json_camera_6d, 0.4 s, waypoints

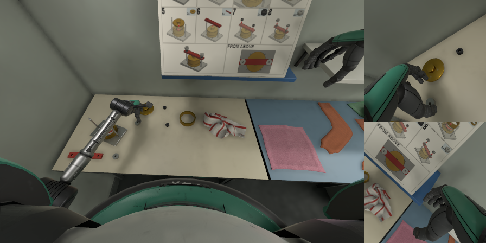R 394 -140 378, -1 55 83, -14 -83 55, 65, tips 15 7 124, 21 86 126, 4 86 125, -13 87 122, -28 89 109. L -236 -35 725, 0 55 83, 15 82 -55, 60, tips 15 -9 125, 23 -84 125, 6 -84 125, -10 -41 64, -22 -40 58. Base. Head 2 55. Camera 1431, 0 -55 -83
{"right": {"position": [0.394, -0.140, 0.378], "rotation": [-0.990, 0.111, -0.084, -0.139, -0.827, 0.545], "gripper": 0.065, "thumb": [0.015, 0.007, 0.124], "index": [0.021, 0.086, 0.126], "middle": [0.004, 0.086, 0.125], "ring": [-0.013, 0.087, 0.122], "little": [-0.028, 0.089, 0.109]}, "left": {"position": [-0.236, -0.035, 0.725], "rotation": [0.989, -0.124, 0.086, 0.151, 0.823, -0.548], "gripper": 0.060, "thumb": [0.015, -0.009, 0.125], "index": [0.023, -0.084, 0.125], "middle": [0.006, -0.084, 0.125], "ring": [-0.010, -0.041, 0.064], "little": [-0.022, -0.040, 0.058]}, "base": [0.000, 0.000, 0.000], "head": [0.038, 0.967]}

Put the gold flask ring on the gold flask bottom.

{"right": {"position": [0.394, -0.140, 0.378], "rotation": [-0.990, 0.111, -0.084, -0.139, -0.827, 0.545], "gripper": 0.065, "thumb": [0.015, 0.006, 0.124], "index": [0.021, 0.086, 0.126], "middle": [0.004, 0.086, 0.125], "ring": [-0.013, 0.087, 0.122], "little": [-0.028, 0.089, 0.110]}, "left": {"position": [-0.118, -0.020, 0.728], "rotation": [0.964, 0.223, -0.147, -0.267, 0.801, -0.535], "gripper": 0.060, "thumb": [0.015, -0.009, 0.125], "index": [0.023, -0.084, 0.125], "middle": [0.006, -0.084, 0.125], "ring": [-0.010, -0.041, 0.066], "little": [-0.021, -0.040, 0.059]}, "base": [0.000, 0.000, 0.000], "head": [0.044, 0.970]}
